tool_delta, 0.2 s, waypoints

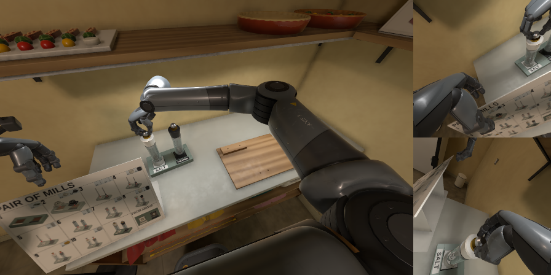R -266 422 424, 1 100 1, -100 1 9, 18, tips 17 31 123, 25 66 124, 6 64 124, -13 40 63. L -448 347 190, 18 94 -30, 50 -35 -79, 59, tips 17 -9 124, 27 -85 125, 6 -85 125, -16 -85 121. Base. Head -16 47. Camera 684, 0 73 68, 100 0 0

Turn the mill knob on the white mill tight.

R501502499499501582485t502510498i499494499m500496499r500500496 L500500500500500500499t500500500i500500500m500500500r500500500 B500500500
